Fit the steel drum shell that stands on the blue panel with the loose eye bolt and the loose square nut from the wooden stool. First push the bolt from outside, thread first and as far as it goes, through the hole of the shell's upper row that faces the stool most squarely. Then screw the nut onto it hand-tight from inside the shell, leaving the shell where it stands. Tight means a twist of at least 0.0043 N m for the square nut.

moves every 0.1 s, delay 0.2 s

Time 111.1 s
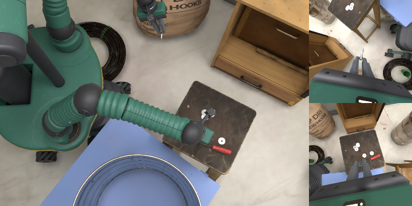C573 R551799314527592528587490451016e459724317 L517812421535592485407536504013e422717441

R481454478507493493500 L514494444493510481500
R481456477507494493500 L513494444493509481500
R480460475506494494500 L513494445494508482500
R479466472506495494500 L512493446494508483500
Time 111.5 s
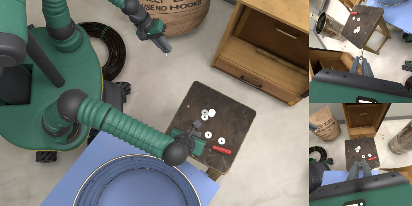C573 R543780304534586539590484459016e450719312 L523811397556578471421561511013e422717440

R478476467505496495500 L512494447495508485500
R476485462504498497500 L511495449496507487500e528503479
R474493457503499498500 L511494450496506487500e531506482
R474499455503499498500 L511494450496505488500e535510486
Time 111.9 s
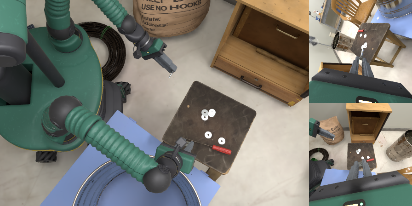C573 R535765292538579548591478463016e446718306 L528809374568560458439578513013e431716432

R475503457503499499500 L510495450496505488500
R478507461504500498500 L510496451496505488500
R482512470505500497500 L510496451496505488500
R486519479506500496500 L510496451497505488500
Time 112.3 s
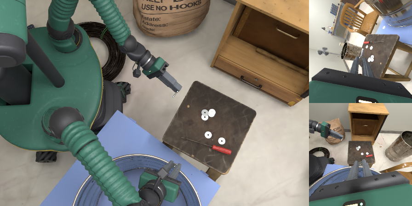C573 R524765274540575552590477464016e447720299 L533808352573545449455588513013e445720426

R491526488507500495500 L510495451497506488500e539526484
R494530494508500493500 L510495451496506488500e537529484
R495533496509500493500 L510495451496506488500e534531480
R496531496509500494500 L509496451496506488500e530532476
